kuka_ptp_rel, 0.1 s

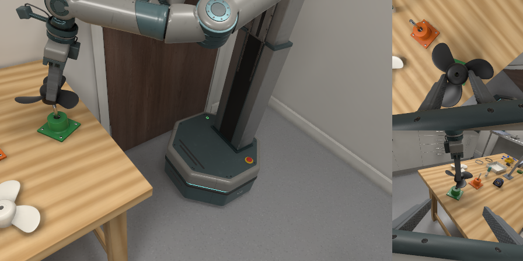R joints 23 1 11 115 44 -98 138, 656 -148 240, 54 63 -56, 79 -62 6, 128. L joints 67 9 -61 53 -125 79 8, 822 69 151, 23 -13 -96, -48 -88 0, 53. Torso joints 829. Camera 948 791 684, -50 -52 -69, -80 58 15

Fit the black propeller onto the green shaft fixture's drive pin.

L: PTP_REL {A1 -0.10, A2 -0.02, A3 -0.04, A4 -0.12, A5 -0.03, A6 -0.17, A7 -0.06}
L: GRIP(43.3)
